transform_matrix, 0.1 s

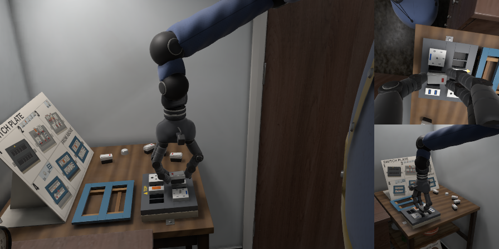R 585 -315 92, 1 0 -100, 81 59 1, 39, tips 0 -32 176, 15 30 178, -15 31 178. Base. Camera 194 372 567, 42 -82 -38, -89 -45 -3
matrix: -0.591 0.807 0.009 0.585 0.807 0.591 0.003 -0.315 -0.003 0.009 -1.000 0.092; gripper: 0.039; thumb: 0.000 -0.032 0.176; index: 0.015 0.030 0.178; middle: -0.015 0.031 0.178
base: 0.000 0.000 0.000

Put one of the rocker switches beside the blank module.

matrix: -0.533 0.846 0.008 0.576 0.846 0.533 0.003 -0.311 -0.001 0.008 -1.000 0.088; gripper: 0.025; thumb: 0.000 -0.026 0.175; index: 0.015 0.025 0.176; middle: -0.015 0.027 0.177
